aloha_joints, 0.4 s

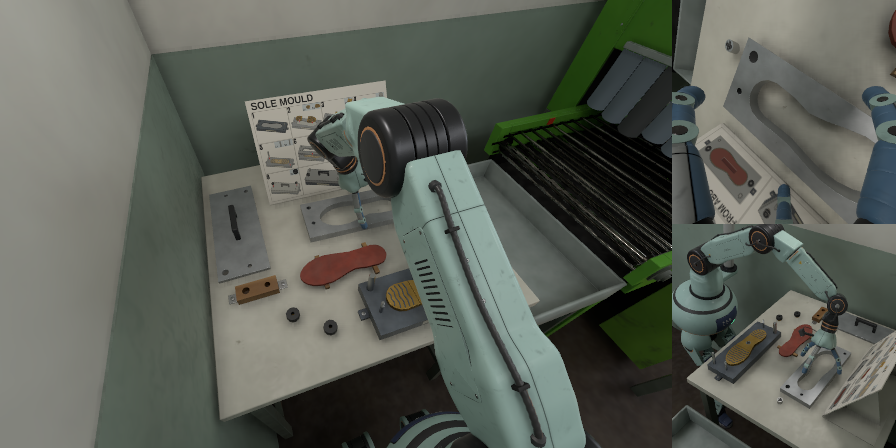R joints -1 47 72 -33 59 -68, 603 -104 913, 0 -47 -88, 3 88 -47, 142, tips 0 -95 139, 82 47 139, -82 48 139. Torso joints 279. Base. Head -19 50. Camera 46 185 1526, 61 -21 -76, -32 -95 0
[-0.022, 0.823, 1.250, -0.582, 1.031, -1.188, 1.00, 0.000, -0.095, 0.139, 0.082, 0.047, 0.139, -0.082, 0.048, 0.139, 0.279, 0.000, 0.000, 0.000, -0.325, 0.869]

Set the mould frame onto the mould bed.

[-0.010, 0.850, 1.247, -0.589, 1.009, -1.177, 1.00, 0.000, -0.095, 0.138, 0.082, 0.047, 0.139, -0.082, 0.048, 0.139, 0.279, 0.000, 0.000, 0.000, -0.325, 0.868]
